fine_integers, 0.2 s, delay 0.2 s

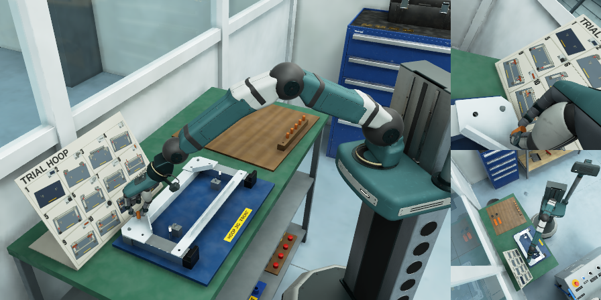R 779 -101 898, 5 -2 -100, 99 -15 5, 2, tips 16 35 124, 16 60 126, 7 45 63. Base. Camera 817 875 1746, -25 -80 -55, -95 30 1
77853,-10106,89835,23486,20182,443,229,1587,3500,12443,1592,5975,12564,651,4482,6266,0,0,0

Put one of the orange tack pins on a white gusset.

77870,-10103,89805,23485,20180,445,1105,1582,2859,12447,1491,6617,12566,651,4319,6786,0,0,-1
